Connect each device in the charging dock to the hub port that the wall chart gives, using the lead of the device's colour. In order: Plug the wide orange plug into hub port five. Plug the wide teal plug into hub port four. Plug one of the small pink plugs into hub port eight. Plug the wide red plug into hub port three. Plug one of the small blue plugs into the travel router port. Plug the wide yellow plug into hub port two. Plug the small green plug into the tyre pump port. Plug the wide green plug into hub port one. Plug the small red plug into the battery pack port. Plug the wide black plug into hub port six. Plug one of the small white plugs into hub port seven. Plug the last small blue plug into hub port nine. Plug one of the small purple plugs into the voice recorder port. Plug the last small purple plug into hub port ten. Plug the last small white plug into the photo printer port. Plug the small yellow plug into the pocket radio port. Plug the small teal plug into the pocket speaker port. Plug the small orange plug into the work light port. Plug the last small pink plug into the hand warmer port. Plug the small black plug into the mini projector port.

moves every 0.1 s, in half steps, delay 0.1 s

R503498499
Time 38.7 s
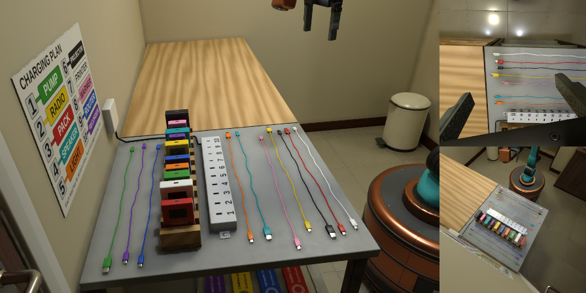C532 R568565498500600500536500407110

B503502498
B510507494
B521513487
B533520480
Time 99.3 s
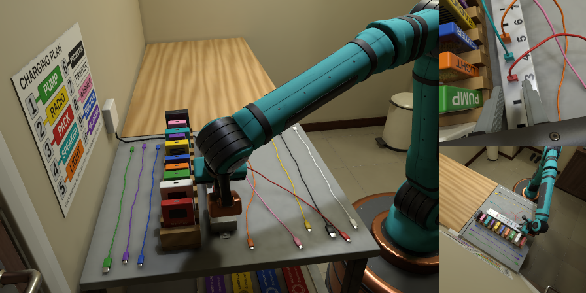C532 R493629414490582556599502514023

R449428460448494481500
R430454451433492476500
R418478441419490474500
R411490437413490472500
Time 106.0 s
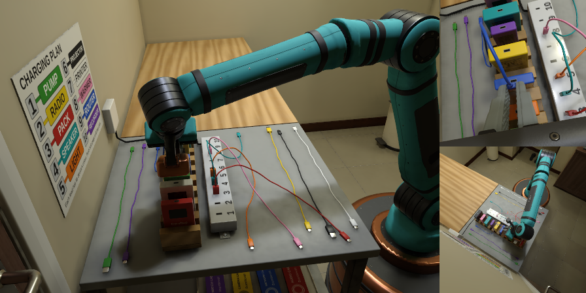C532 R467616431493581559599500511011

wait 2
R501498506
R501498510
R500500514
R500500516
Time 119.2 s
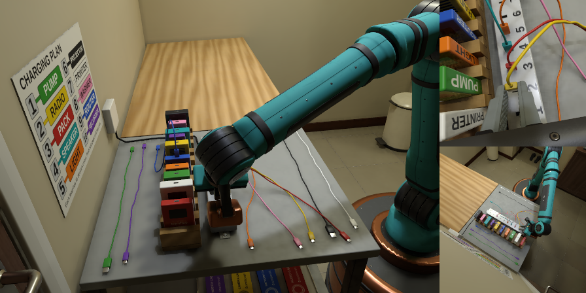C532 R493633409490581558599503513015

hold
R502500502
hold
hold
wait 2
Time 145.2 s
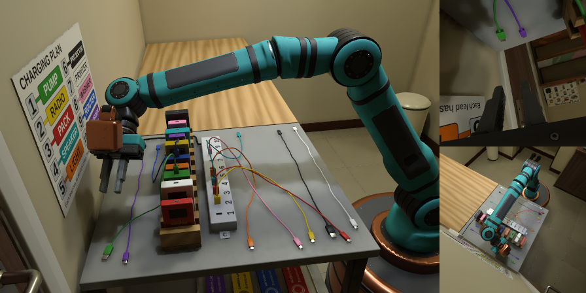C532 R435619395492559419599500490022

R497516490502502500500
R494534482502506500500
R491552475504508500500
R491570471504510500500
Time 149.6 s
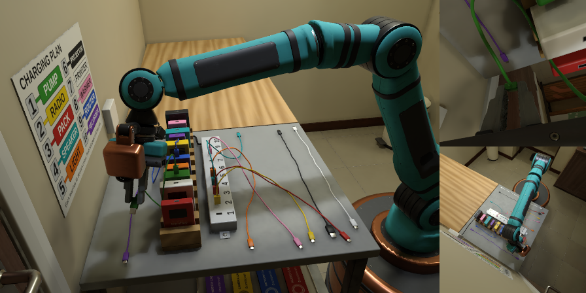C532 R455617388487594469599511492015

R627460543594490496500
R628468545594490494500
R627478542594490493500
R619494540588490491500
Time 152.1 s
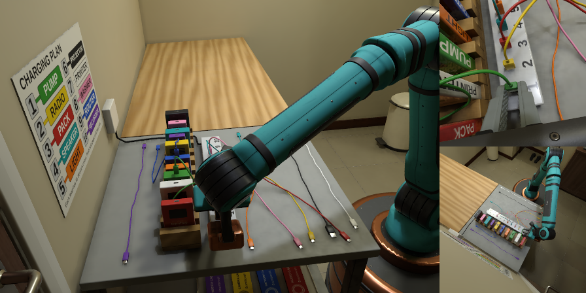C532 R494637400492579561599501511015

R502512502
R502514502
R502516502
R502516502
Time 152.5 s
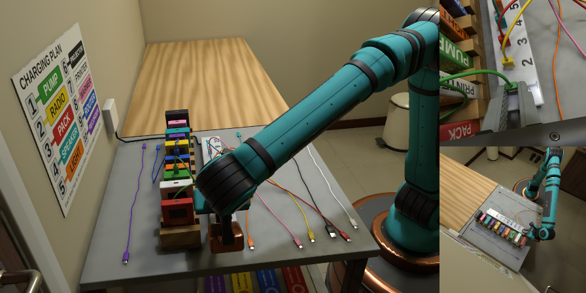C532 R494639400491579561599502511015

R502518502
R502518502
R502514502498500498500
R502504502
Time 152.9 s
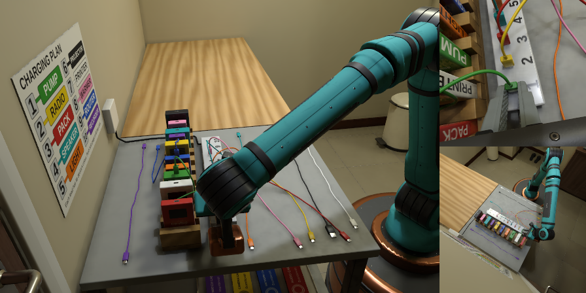C532 R494640400491578562599502512015

R502502502
R502500500
hold
hold
R502496502500500500500
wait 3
R502498502500500500511
hold
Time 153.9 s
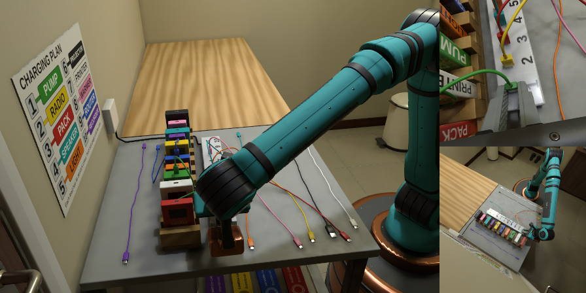C532 R494640400492578562599501512015

hold
hold
R502496500
R502492496
R503488492498500500500
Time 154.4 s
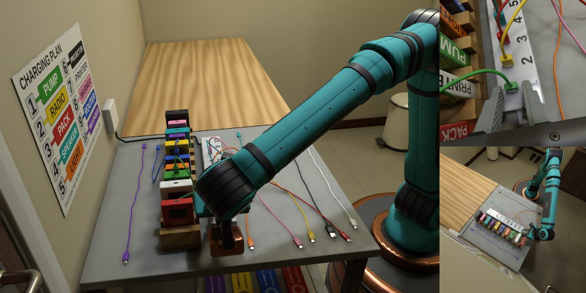C532 R494640400492578562599501512026

R504472482
R505452474
R506422468
R506398470
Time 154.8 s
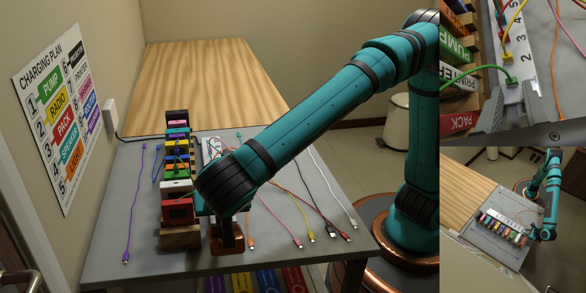C532 R495635396492579561599501512026

R505370476
R504352486
R509344495496500500500
R514348502492500497492
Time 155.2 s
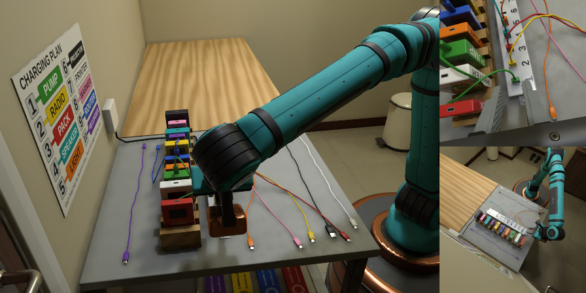C532 R495614393492579561599501512026

R532376504481498492500
R552414504469496486500
R580468504452492478500
R602514505437490474500
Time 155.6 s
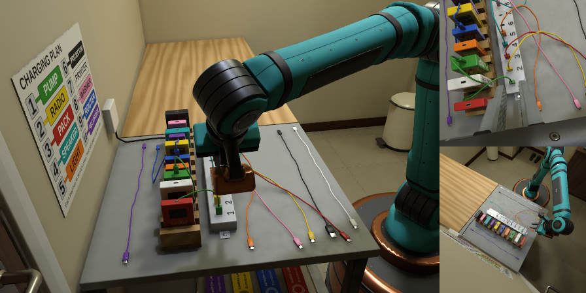C532 R501598393496587549599497514018

R619552505426488469500
R629574503418488468500
R632582500414488468500
R635584499412488471500
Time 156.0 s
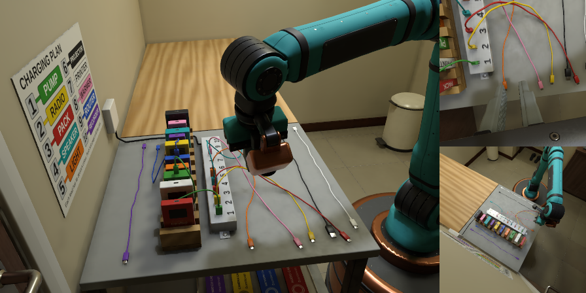C532 R520608393510599511596488524018

R634582501410488471500
R633580500410488474500
R632578502409488477500
R631576503410490478500
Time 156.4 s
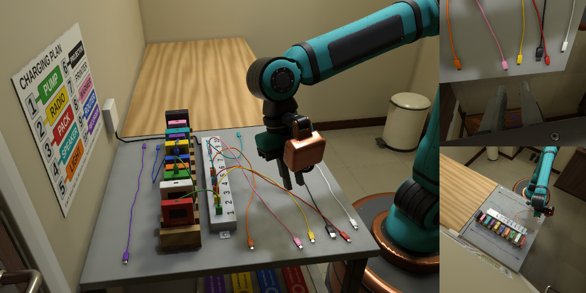C532 R541621393525591467592488537018

R621576503417492482500
R609576506425494483500
R583572505441496489500
R562568505458496491500
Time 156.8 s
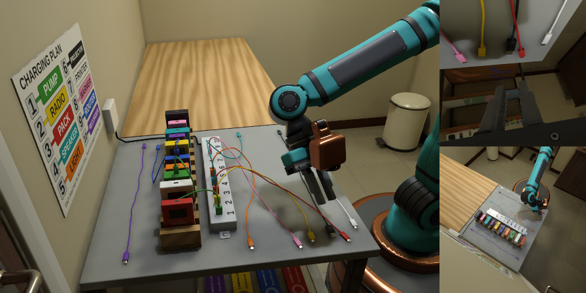C532 R558633394534567434590497544018

R537554502476498495500
R520540501
R508524502
R504510502
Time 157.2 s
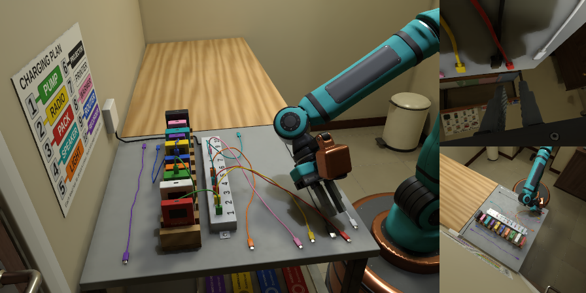C532 R562640394536559428589500545018

hold
hold
R503504499500500500495
R504510496
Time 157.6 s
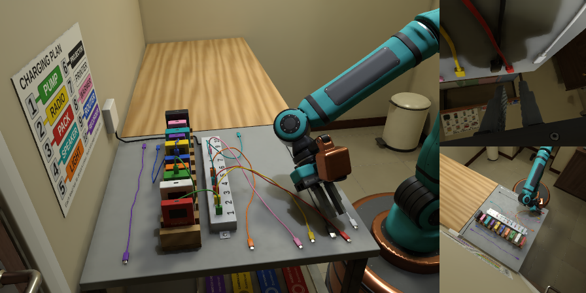C532 R562641394536559428589500545014

R508522493
R508530493
R507534495
R506532496
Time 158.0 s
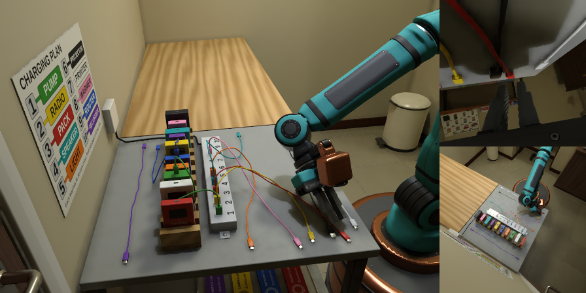C532 R563645393536559428589500545013

R504524497
R503518499
hold
R500510500500500500519
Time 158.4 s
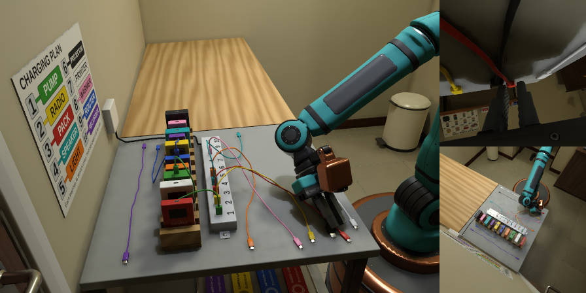C532 R564647393536558427589500545013

R496510498
R489510495
R486510488
R484510487
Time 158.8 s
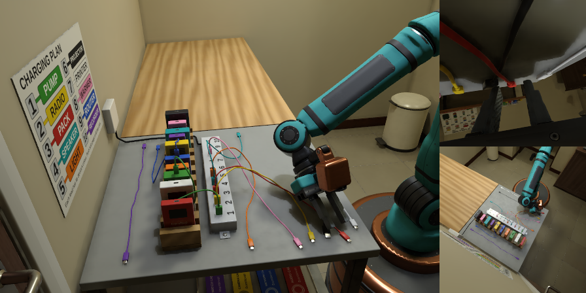C532 R563647393536557427589501545030

R486510488
hold
R496504494
R500496496504502500491
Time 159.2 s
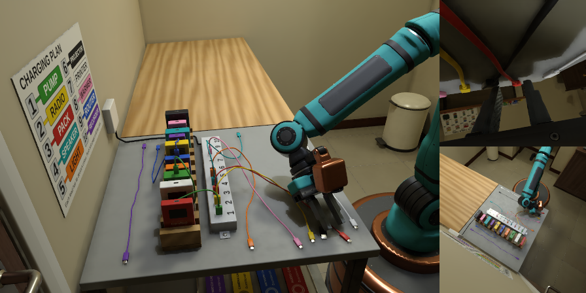C532 R561647392537557427589501545030

R502480501
R509464509
R511456514
R512460517
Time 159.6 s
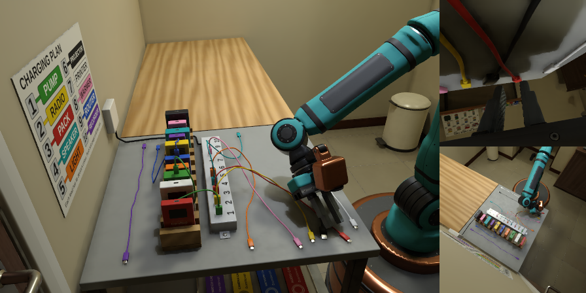C532 R561644392536559428590500545021

hold
R505486507
hold
hold
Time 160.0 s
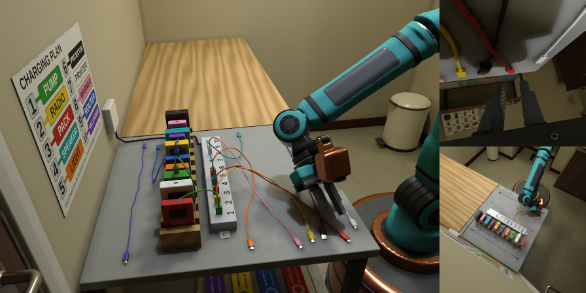C532 R562641394536559428590500545021

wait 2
R505504494500496500500
R510510485500494500500
R516520472500488500500
R520528465500484500500
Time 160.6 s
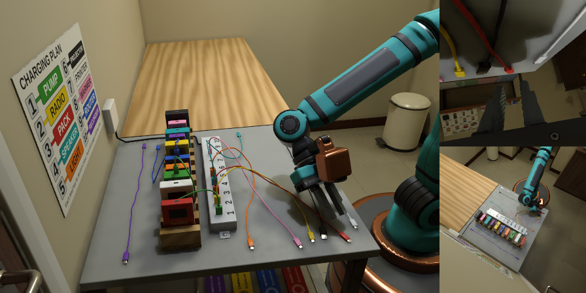C532 R563642393537559428589500546021

R520534467500484500500
R516536475500488500500
R511530486
R507522493
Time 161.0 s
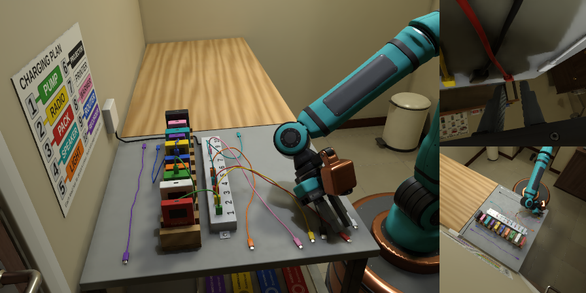C532 R565647388543559432585500553021

R504512498
hold
hold
R502500501500500500479
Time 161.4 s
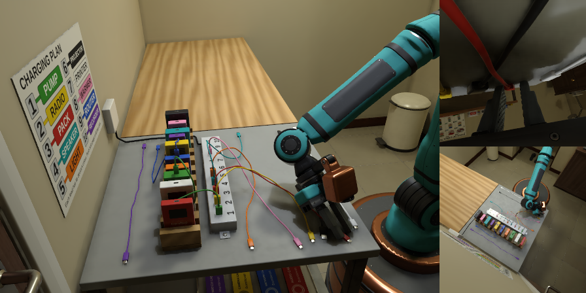C532 R566649387543559432585500553021

hold
hold
hold
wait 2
R502492501
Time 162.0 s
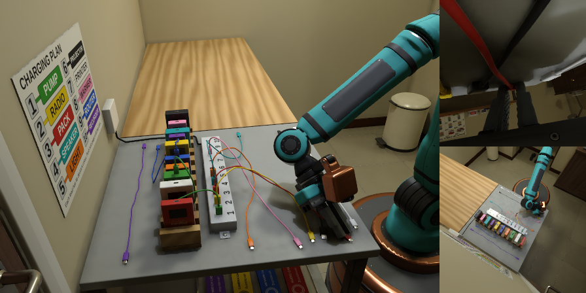C532 R566649387543559432585500553011

R500482500
R491458499506500502500
R477436499512502503500
R452414498525502506500
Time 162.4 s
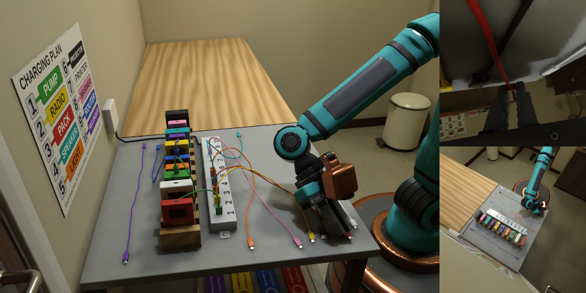C532 R565645387543561433585499553011

R429398496535504508500
R403392494548506511500
R384392494557508514500
R368400495565510516500
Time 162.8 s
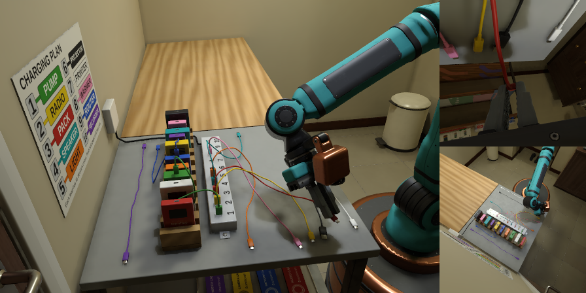C532 R551629386538576448586491550011

R358406494568512519500
R352410495571514521500
R347412495571514524500
R346414497572516526500
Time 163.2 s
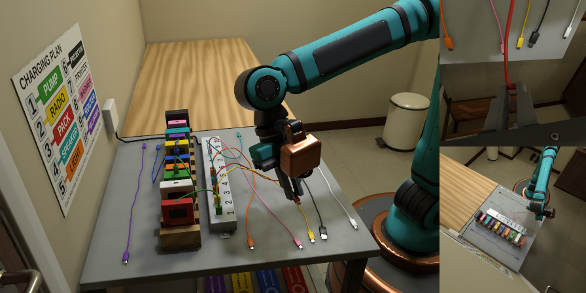C532 R529615386527593477590483539011

R345416496573516528500
R343422496574516529500
R338428497576516532500
R334442496577516536500
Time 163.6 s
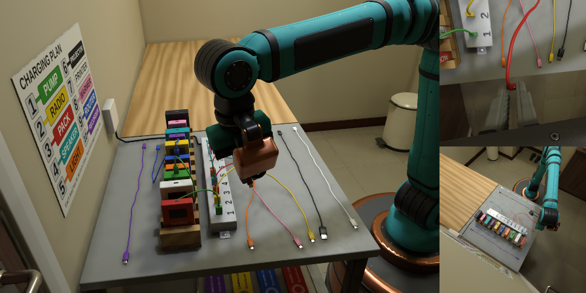C532 R504603385513598514596484525011

R336458497575516536500
R351486496568512535500
R374514498558510531500
R413546499541506522500
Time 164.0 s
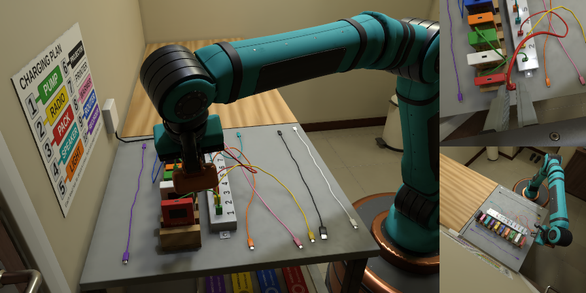C532 R480599384498588548599495513011

R447568501526504515500
R474576501
R490570503
R498554502
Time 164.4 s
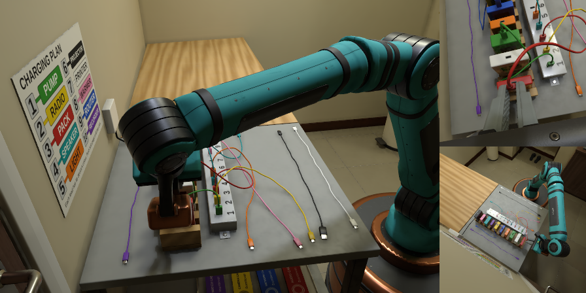C532 R473609384494581558599500510011

R502536502
hold
R502506502
hold
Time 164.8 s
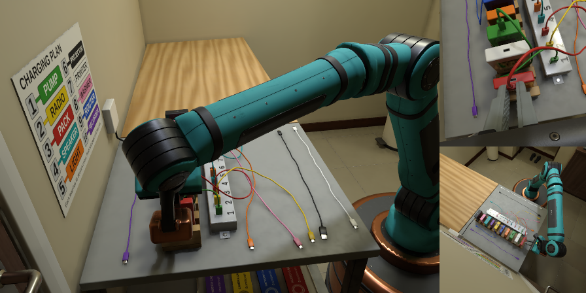C532 R473614384493581558599500511011

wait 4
R502496504
hold
hold
R504498504
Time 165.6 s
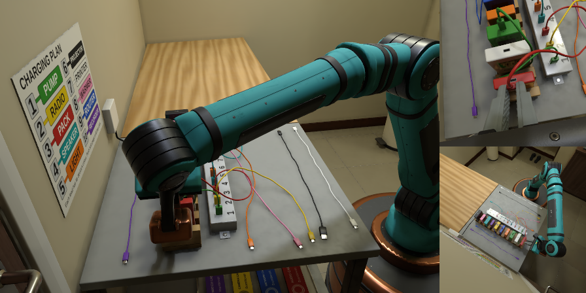C532 R473614384494581558599500511011

R503498508
R503498510
R500498514
R500498514
R500500514
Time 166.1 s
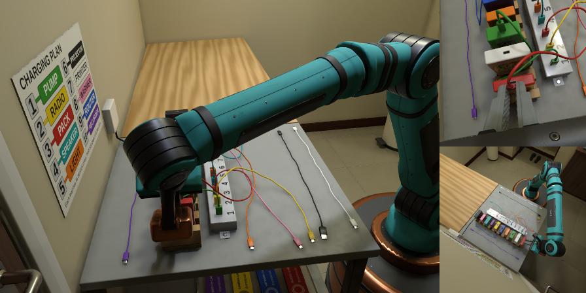C532 R473615385494581558599500511011

R501498512
R501498512
R501500512
R501506508
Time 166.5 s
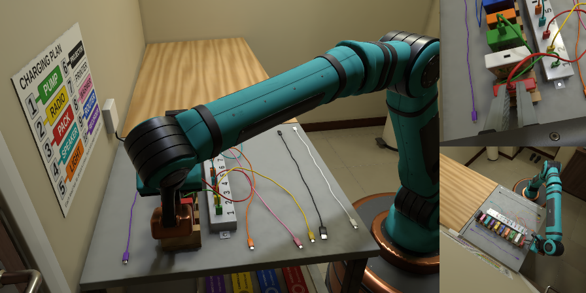C532 R472615387494581558599500511011

R501510506
R502512502
R502514502
R502512502
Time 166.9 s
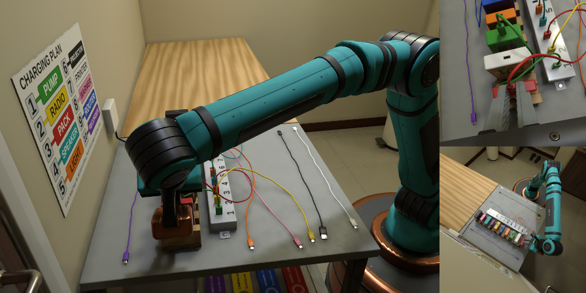C532 R472617388494581558599500511011

R502514504
R502516504
R502518504500500498500
hold
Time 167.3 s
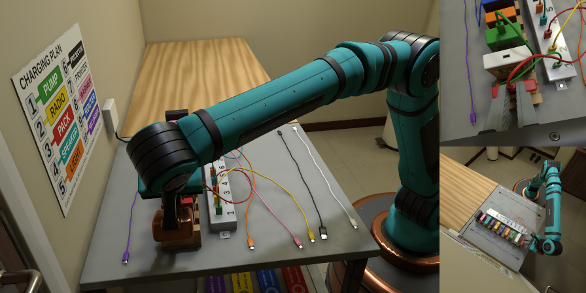C532 R472617388493581559599501511011

hold
R502498502500500500500
R502490500498500500500
R502486500
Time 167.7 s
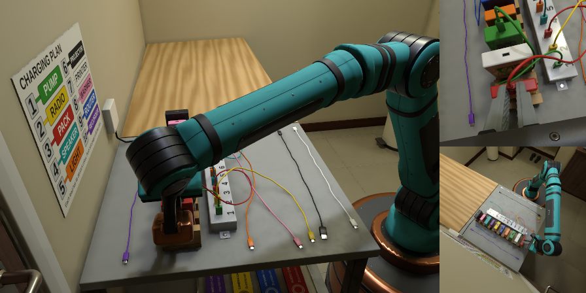C532 R472619387494580559599500511011

hold
hold
hold
hold
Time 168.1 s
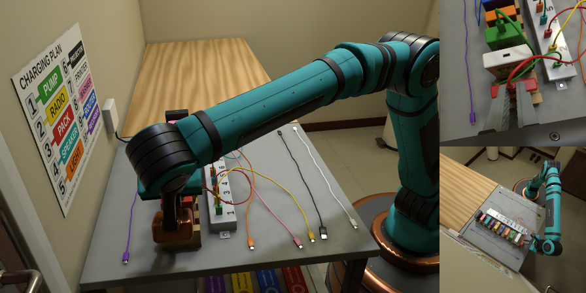C532 R472618387493581558599500511011

R502500502
R502506502
R502510500
R502510500
hold
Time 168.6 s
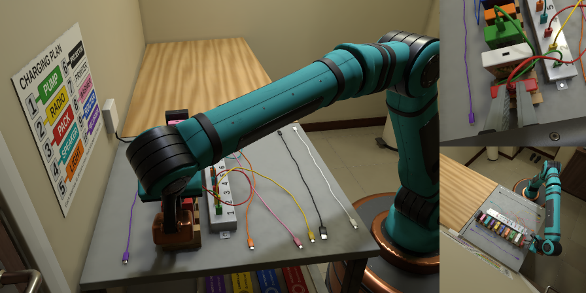C532 R472619387493581559599500511011

hold
R502502502
R502498502
hold
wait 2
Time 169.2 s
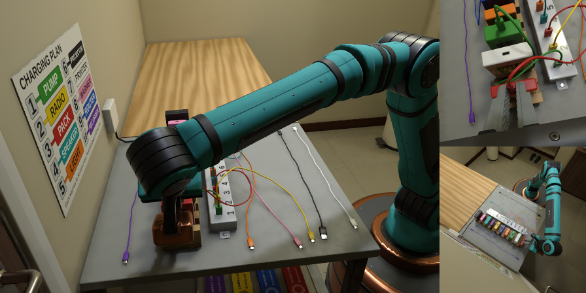C532 R472619387493581559599500511011

R504498502498500500511
hold
hold
R502496502
